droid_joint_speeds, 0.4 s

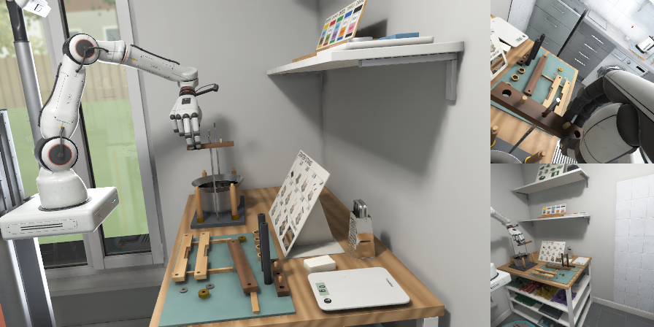R joints -35 16 95 -68 115 97, 513 170 337, 3 -2 -100, -7 -100 2, 24, tips 20 51 175, 34 95 178, 9 96 177, -15 61 79, -32 59 72. Torso joints 586. Base. Camera 656 -1246 554, 3 98 -21, 100 -5 -8

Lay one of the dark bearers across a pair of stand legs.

[0.01, 0.22, 0.22, 0.26, -0.52, 0.46, 0.93, 0.000, 0.000, 0.000, 0.000, 0.000, 0.000, 0.000, 0.000, 0.000, 0.000, 0.000, 0.000, 0.000, 0.000, 0.000, 0.000, 0.000, 0.000, 0.000]
